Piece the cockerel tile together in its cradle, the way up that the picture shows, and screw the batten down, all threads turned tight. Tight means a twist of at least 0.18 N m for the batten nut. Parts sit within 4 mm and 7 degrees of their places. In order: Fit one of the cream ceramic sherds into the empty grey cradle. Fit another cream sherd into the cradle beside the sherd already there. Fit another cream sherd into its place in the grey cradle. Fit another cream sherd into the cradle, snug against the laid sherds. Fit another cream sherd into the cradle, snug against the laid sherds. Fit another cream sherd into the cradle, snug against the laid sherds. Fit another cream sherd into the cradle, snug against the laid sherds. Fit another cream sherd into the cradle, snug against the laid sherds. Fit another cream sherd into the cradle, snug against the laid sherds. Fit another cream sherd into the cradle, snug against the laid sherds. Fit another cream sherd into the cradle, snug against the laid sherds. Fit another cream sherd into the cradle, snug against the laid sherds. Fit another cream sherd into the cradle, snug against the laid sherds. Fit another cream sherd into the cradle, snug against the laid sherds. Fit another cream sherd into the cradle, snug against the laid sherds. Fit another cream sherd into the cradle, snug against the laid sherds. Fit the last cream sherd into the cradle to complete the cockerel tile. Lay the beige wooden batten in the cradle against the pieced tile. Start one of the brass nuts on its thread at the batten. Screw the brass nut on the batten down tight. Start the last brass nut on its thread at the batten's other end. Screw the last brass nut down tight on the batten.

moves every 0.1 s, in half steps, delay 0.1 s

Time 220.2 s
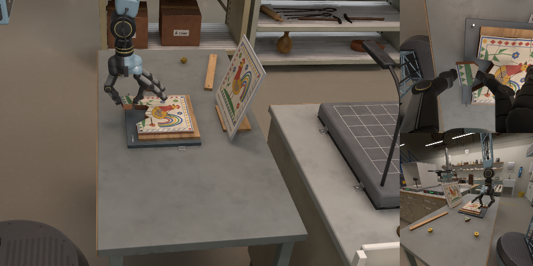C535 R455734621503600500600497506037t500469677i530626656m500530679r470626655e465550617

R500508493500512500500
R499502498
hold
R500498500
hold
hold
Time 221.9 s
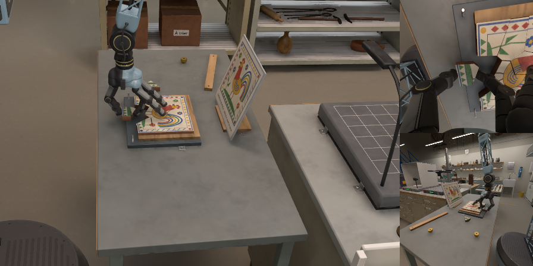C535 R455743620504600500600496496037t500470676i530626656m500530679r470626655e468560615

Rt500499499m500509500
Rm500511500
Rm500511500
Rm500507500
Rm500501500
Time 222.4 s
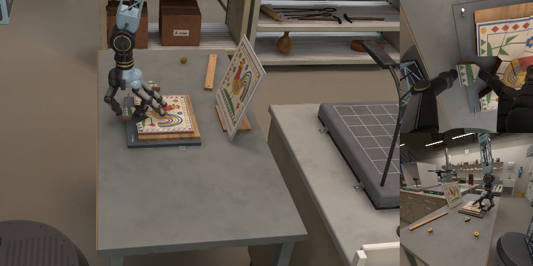C535 R455744620504600500600497496049t500469675i530626656m500541679r470626655e468560615

R500500500m500498499
hold
Rm500498499
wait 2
R499498498498500494500
R497494499499500484500
R494490502499500472500
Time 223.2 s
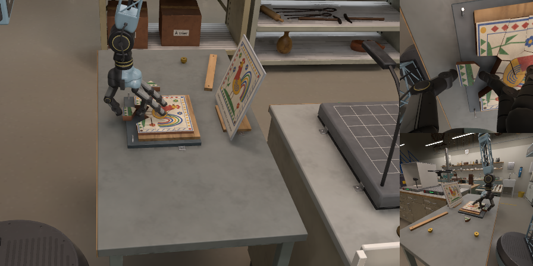C535 R455743620509600500600491496047t500469675i530626656m500539678r470626655e467560616

R491490501498500461500
R487490499498500456500
R485490495497500459500
R491492489499500472500
R496496486499500484500
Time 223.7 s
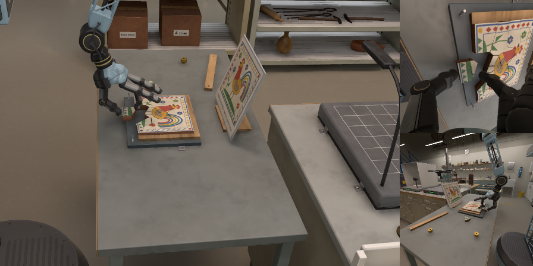C535 R453740619541591498591459497047t500469675i530626655m500539678r470626655e460567628

R500500488500500493500
hold
hold
hold
hold
hold
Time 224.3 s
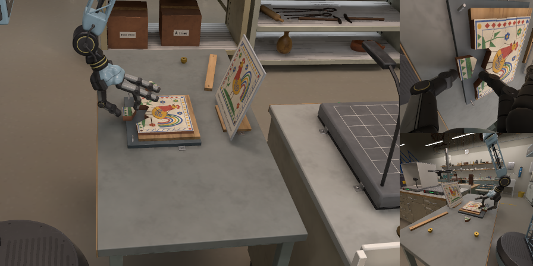C535 R453740618544590499590456497047t500469675i530626655m500539678r470626655e459569629

hold
R511500502
R522500508
R531500511
R532500513t500501501
R533500514t500502501
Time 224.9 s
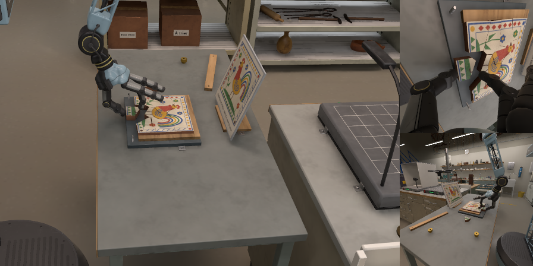C535 R459740620543590498590457497047t500469676i530626655m500539678r470626655e460567628

R533500514t500502501
R526500512t500503501
R519500507
Rt500501500
Rt500499499
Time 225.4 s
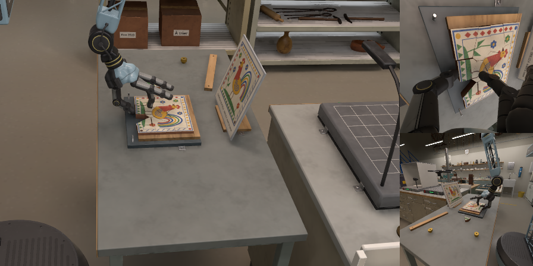C535 R464740622543590498590457497045t500471677i530626655m500539678r470626655e460565628

Rt500498497
Rt500497497
hold
Rt500499500
Rt500501501
Rt500501502
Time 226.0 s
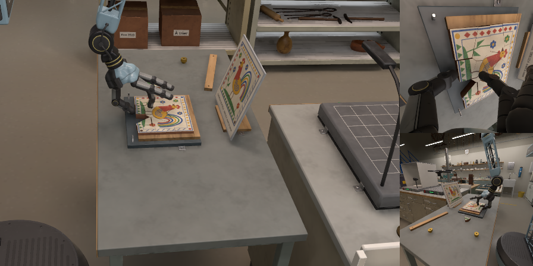C535 R465740622544590498590456497047t500468675i530626655m500539678r470626655e460565628

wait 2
R496488498t500493500i500499501m500498500r500498502
R493476500499498503500t500490500m500500501
R493464512500484514500m500501500
R498458527499466524500t500495500m500501500
R506464546495446529500
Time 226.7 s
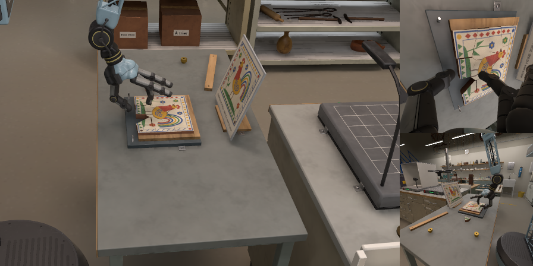C535 R463735624537593502593463505055t500460676i530625656m500539678r470625657e460555625

R512476563492430529500
R515488576492420522500
R516496577494414513500
R516498577495414508500
R516498577494416506500
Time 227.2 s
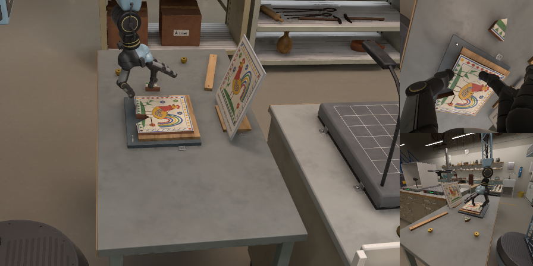C535 R466731643513598512571482568056t500459676i530625656m500539678r470624657e456547627

R516498580492416505500
R516500580492416505500
R515500578492416503500
R515504576493418500500
R511518569493428500500
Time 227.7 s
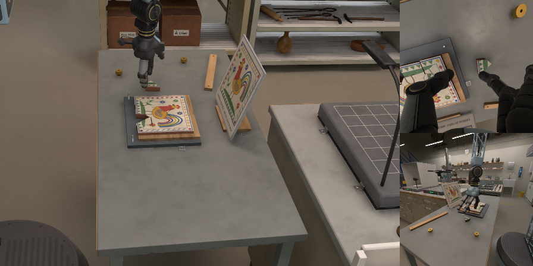C535 R470731664500600509500491600056t500459676i530625656m500539678r470624657e454551631

R509534558492442498500
R506534539494460499500
R502524522499478498500
R502512506501492497500
hold
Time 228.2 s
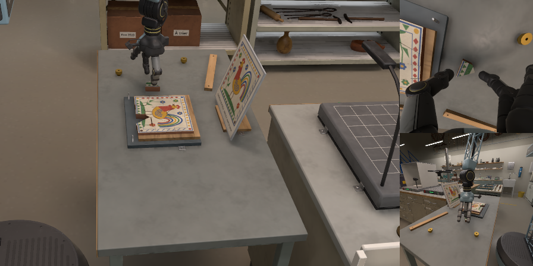C535 R472738676498600503459497591056t500459676i530625656m500539678r470624657e453561635

hold
hold
hold
hold
hold
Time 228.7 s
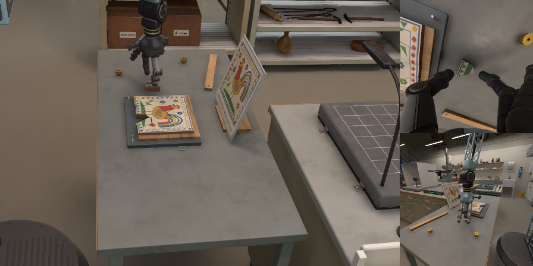C535 R472738676499600503459497591056t500459676i530625656m500539678r470624657e453561635

R498508501
R498520501
R497530499
R498534501
R500530500500502500500
R499524498
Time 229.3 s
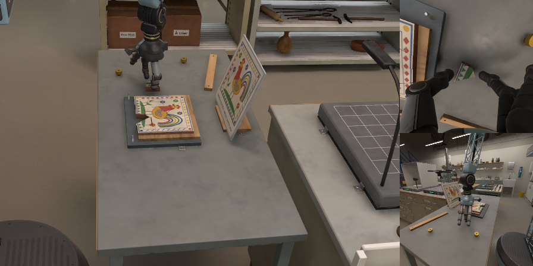C535 R471745676499600503460497591056t500459676i530625656m500539678r470624657e453568636

R500512500
hold
hold
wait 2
Rt500510500i500501499m500490500r500502498
hold
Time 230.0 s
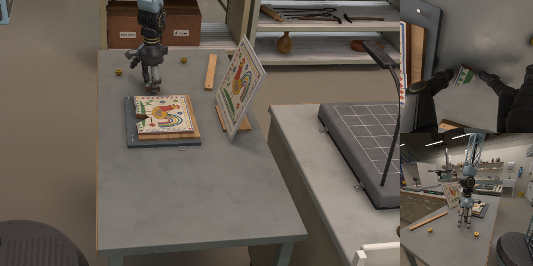C535 R471747676499600503460497592053t500461676i530625656m500537678r470625657e453570636

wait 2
Rt500503500m500497500
Rt500504500m500496500
Rt500505499m500494499
Rt500505499m500493498
Rm500491497
Rt500505498m500490497
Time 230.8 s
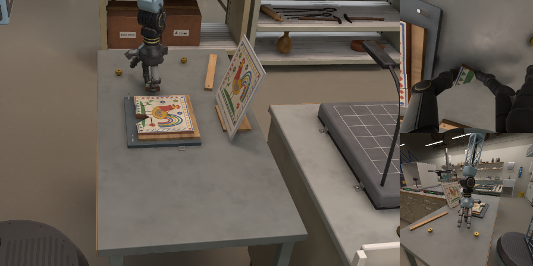C535 R471747676499600503460497592037t500469676i530626656m500529678r470626655e453570636

hold
hold
R500486500
R501470497
R497446485500510500500
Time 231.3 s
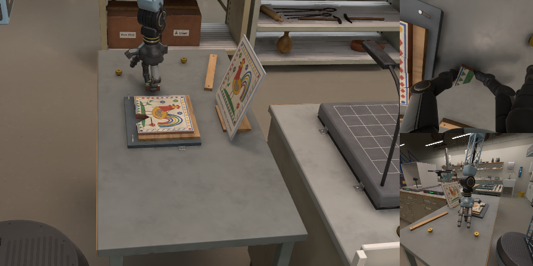C535 R471744676499600503460497592037t500469676i530626656m500529678r470626655e453567636

R495430466500522500500
R487436432500542500500
R481454403498560501500
R477476386499572503500
R477492379501576502500
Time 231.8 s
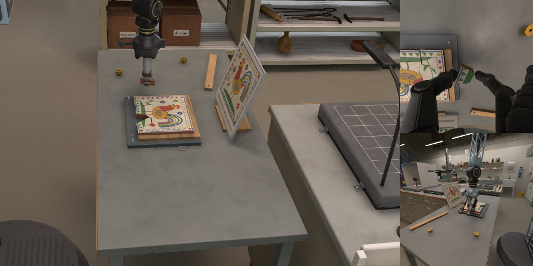C535 R467731656500600504504496600037t500469676i530626655m500529678r470626655e452548632

R478500376498576501500
R477500379498576501500
R476500378498576501500
R477502379498574501500
R480512394498566501500
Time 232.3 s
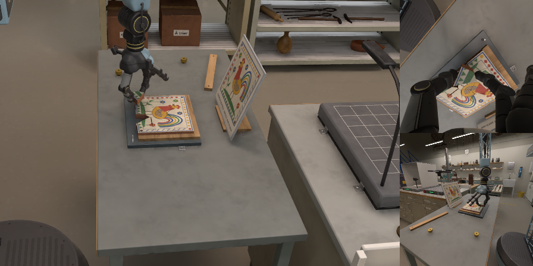C535 R461731622503600503570496571037t500469676i530626655m500529678r470626655e461546619

R483522414500554500500e551528434
R489524443500536500500e538528452
R494518468498520501500e520522475
R497510488e507512493
Re502504499
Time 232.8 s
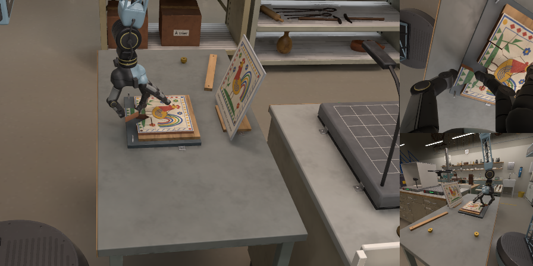C535 R458736608503600502588497547037t500469676i530626655m500529678r470626655e470551608

hold
hold
hold
hold
hold
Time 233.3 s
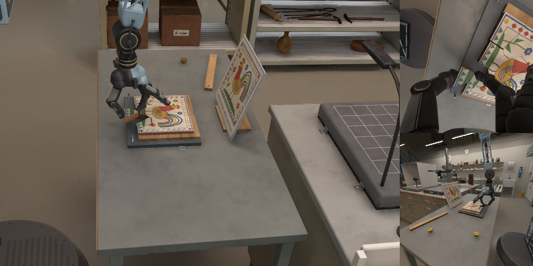C535 R458736608503600501588497547037t500469676i530626655m500529678r470626655e470551608

R500508500
R498518501500502500500
R498528501
R500532500
R499528498
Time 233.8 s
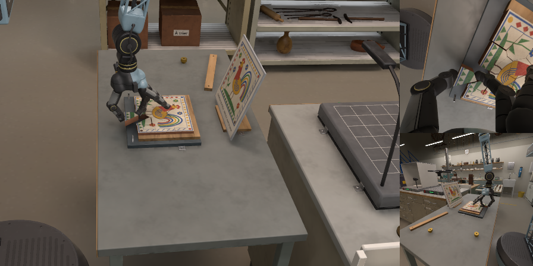C535 R458741608503600501589497546037t500469676i530626655m500529678r470626655e471557609

R499518498
R499508498
R500502500
hold
hold
Rt500501500m500511500
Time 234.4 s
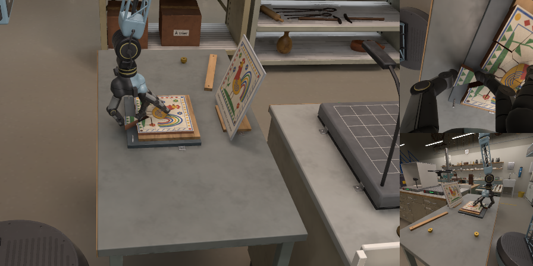C535 R458744608503600501588497546036t500469676i530626655m500529678r470626655e471560609

Rt500501501m500510500
Rm500510500
Rm500507500
Rm500502500
Rm500499500
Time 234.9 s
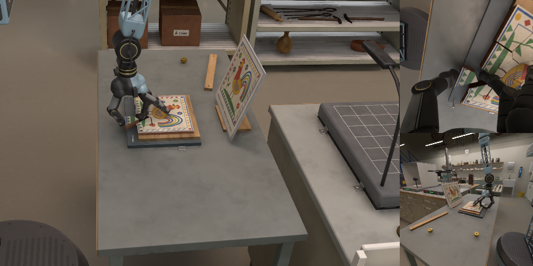C535 R458744608503600501589497546047t500470676i530626655m500540678r470626655e472560609

Rt500500499
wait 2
R499498498504500495500
R499496498507500488500
R495492496511500476500
R493488497517500468500
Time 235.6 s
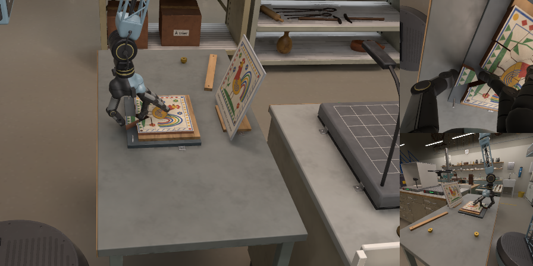C535 R458743608512599506588486546046t500470676i530626655m500539678r470626655e473561606

R490488495520500464500e516542478
R488490493520500464500e513556487
R488494496516500473500e508550495
R491496497510500482500e507536496
Re502522499
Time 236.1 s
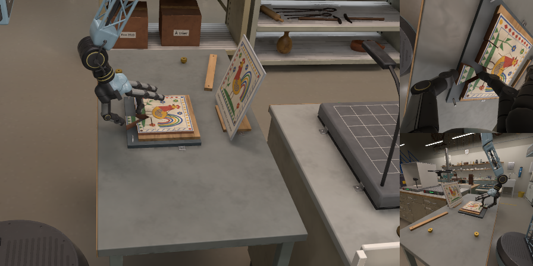C535 R456740607538591520580458542046t500470676i530626655m500539678r470626655e476572603

hold
hold
hold
hold
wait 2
R509500503
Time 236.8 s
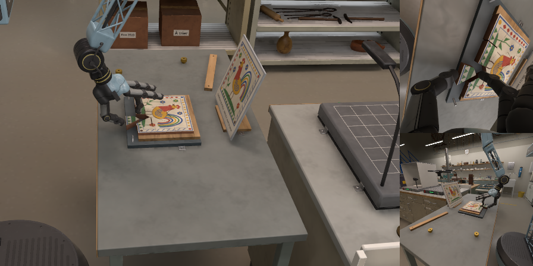C535 R456740607539590520580456542046t500470676i530626655m500539678r470626655e476573603

R519500507
R524500511
R529500515
R530500517
R527500516t500499501
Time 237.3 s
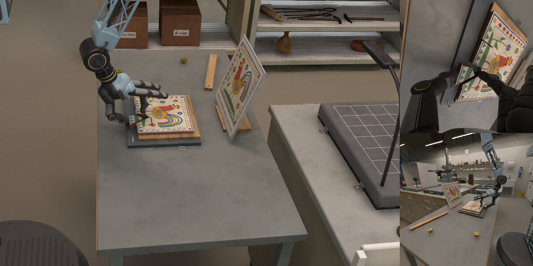C535 R462740610539590520580456542046t500470676i530626655m500539678r470626655e476570603

R521500510
R512500507
R507500503t500501500
hold
Rt500502499
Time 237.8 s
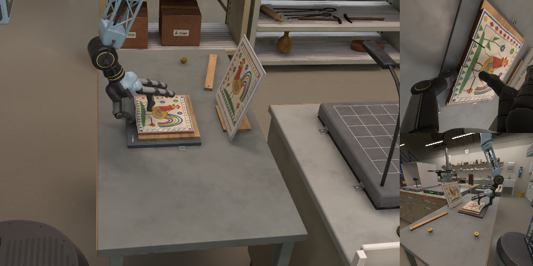C535 R466740612539590520580457542047t500468676i530626655m500539678r470626655e476568603

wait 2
Rt500502499
Rt500501499
R500498500
Rt500499500
Rt500499501
R499500498t500498501
R495498492t500499501
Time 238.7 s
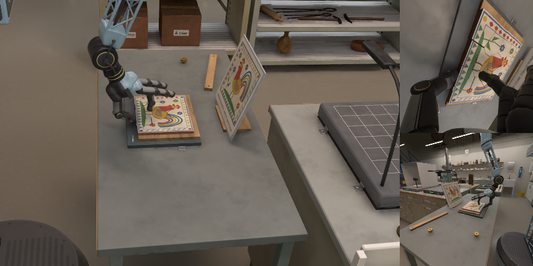C535 R466740612539590520580456542046t500469676i530626655m500539678r470626655e476568603

R492498484
R496498472t500501500
R501500464
R506500465
R509500470
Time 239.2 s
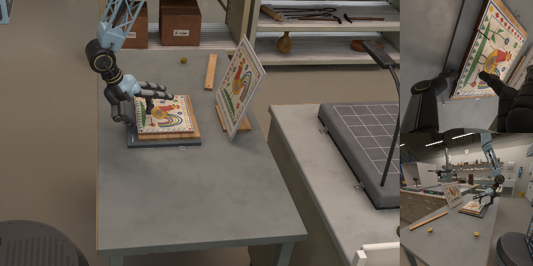C535 R465740605539590520580456542046t500469676i530626655m500539678r470626655e478569598

R509500485
R508500497
hold
R503500501
hold
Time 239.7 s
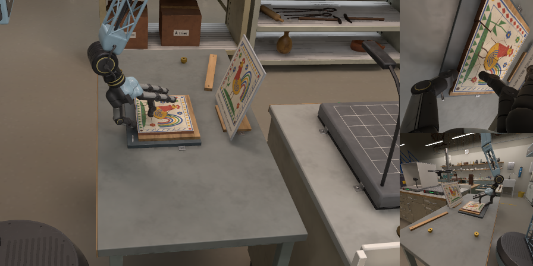C535 R467740603539590520580456542046t500469676i530626655m500539678r470626655e479569596

hold
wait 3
R494490499
R491478497
R492468498495500510500
R492464498488500522500
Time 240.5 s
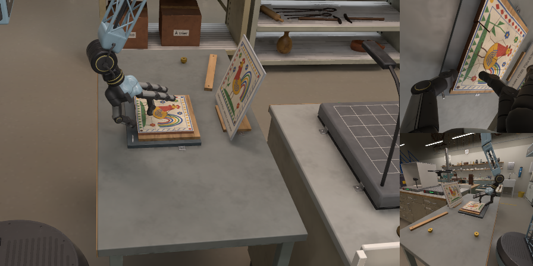C535 R465737602538591520580458542046t500469676i530626655m500539678r470626655e478563596

R496472500488500522500
R498484501492500517500
R501492502495500510500
hold
R500500500
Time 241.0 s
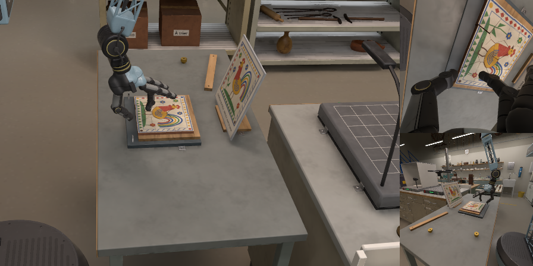C535 R465732603524596513585473545046t500469676i530626655m500539678r470626655e475553598

hold
hold
Rt500491503i500495504m500507502r500495504
Rt500471506i500484512m500524504r500484512
Rt500451503i500473518m500535503r500473519
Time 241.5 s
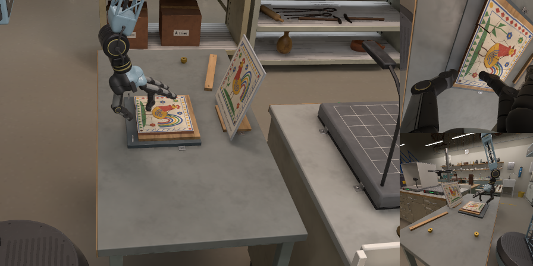C535 R465732602524596512585473545054t500465678i530623658m500543679r470623658e475553598

Rt500448497i500473517m500542498r500473517
Rt500465495i500479512m500529496r500479512
Rm500516496
Rt500490496i500495502
hold
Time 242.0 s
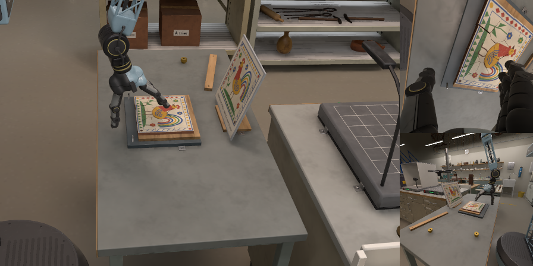C535 R465732602524596512585473545152t500412678i530591678m500589678r470592678e475553598

R500498500t500496498r500499500
R502488499
R503472501499500503500
R508446502497500507500
R514424503497500507500
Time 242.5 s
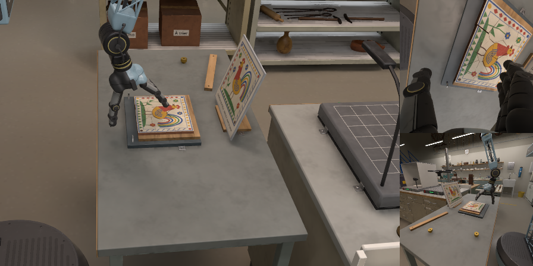C535 R465728602523597512586474545152t500407676i530591678m500590678r470591678e474545597

R517408504495500508500
R518400503495500510500
R536398508495500510500
R555402512493500512500
R580422518493500512500
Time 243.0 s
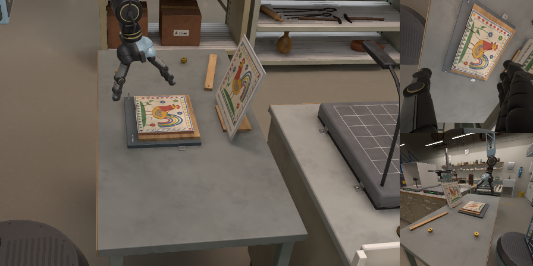C535 R472702604515599508587483546152t500407676i530591678m500590678r470591678e461515594

R602446522493500512500
R617472523493500512500
R621490522495500510500
R611500521495500508500
R596500519497500507500
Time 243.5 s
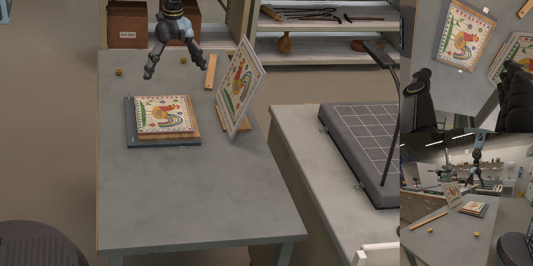C535 R500692609504600502589496546152t500407676i530591678m500590678r470591678e460515594

R568500513498500504500
R543500508497500502500
R521500503498500501500
hold
R500500500
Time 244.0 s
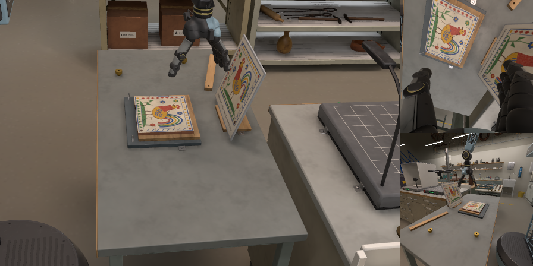C535 R514692612500600500589500546152t500407676i530591678m500590678r470591678e463520595

hold
hold
B502500505
B506500515
B511500528
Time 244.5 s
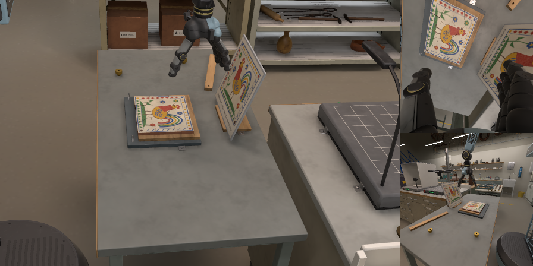C535 R514692614500600500588500547152t500407676i530591678m500590678r470591678e463520598

R500500504 B516501541
B521501553
R499500503 B524501560
B526502565
R498500501500498500500 B527502569
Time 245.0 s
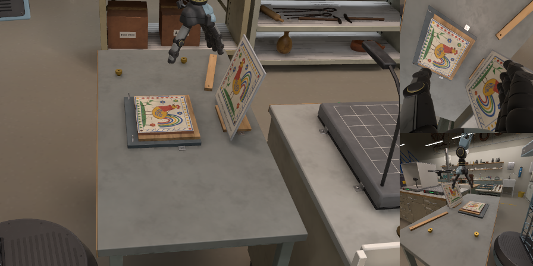C535 R509692646500600500578500563152t500407676i530591678m500590678r470591678e462520623

B528502568
B526502564
B524501559
B521501551
B517501542
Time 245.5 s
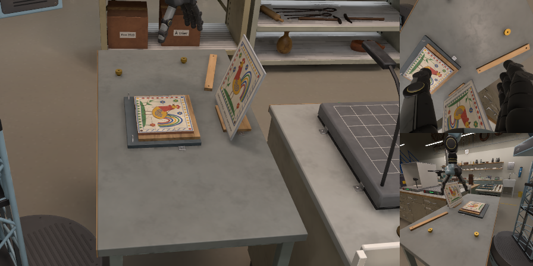C535 R493692687500600500560500580152t500407676i530591678m500590678r470591678e454520652

R502500499 B511501530
B506500516
R503498493500502500500
hold
hold
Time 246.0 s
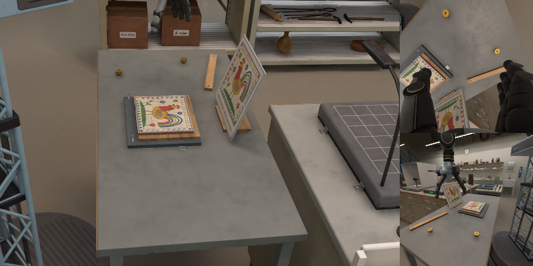C535 R487692698500600500554500584152t500407676i530591678m500590678r470591678e451520658

hold
hold
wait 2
R500506500e500506500
R500518500e500518500
R500532500e500532500
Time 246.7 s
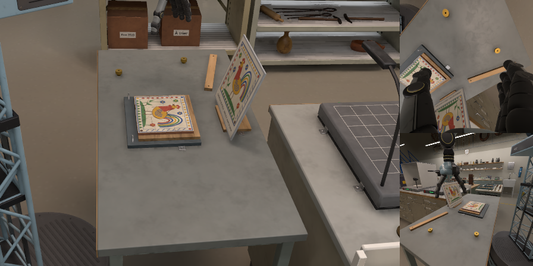C535 R487693698500600500554500584152t500407676i530591678m500590678r470591678e451522658

R500542500e501542502
R500552500e502550503
R500550500e502548503
R499540498e500540500
R500536500e499536498
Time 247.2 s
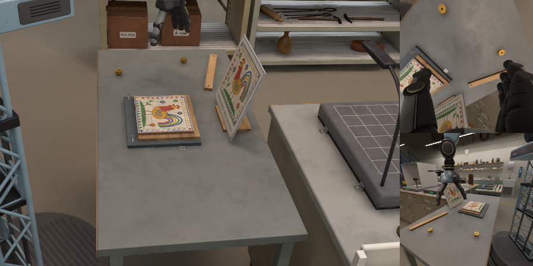C535 R487706698500600500554500584152t500407676i530591678m500590678r470591678e451534659

R499538498e500540500
R500540500e500540500
R500540500e500540500
R500540500e500540500
R502538499e499538498
